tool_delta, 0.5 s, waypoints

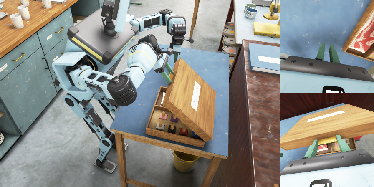R 152 711 911, 56 81 -16, -28 0 -96, 60. L 227 819 1222, 0 100 0, -16 0 -99, 16. Base. Camera 996, 0 67 74, 100 0 0

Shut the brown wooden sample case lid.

R473501508500497500492 L500501500500500500500 B500500500
